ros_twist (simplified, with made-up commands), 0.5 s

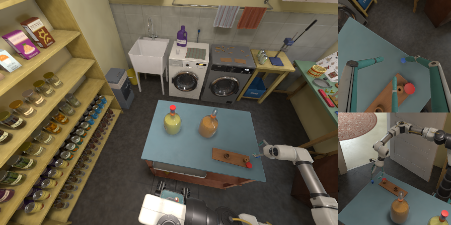R 529 -581 110, 38 -14 -91, -92 -16 -36, 75, tips 0 -44 200, 38 22 200, -38 22 199. Base. Camera 52 5 1069, 56 15 -81, 24 -97 -1

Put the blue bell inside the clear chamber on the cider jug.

twist: {linear: {x: -0.010, y: -0.026, z: -0.017}, angular: {x: -0.13, y: 0.05, z: -0.07}}
gripper: {position: 0.074}
thumb: {thumb_x: 0.000, thumb_y: 0.000, thumb_z: 0.000}
index: {index_x: 0.000, index_y: 0.000, index_z: 0.000}
middle: {middle_x: 0.000, middle_y: 0.000, middle_z: 0.000}
cmd_vel: {linear: {x: 0.000, y: 0.000}, angular: {z: 0.000}}
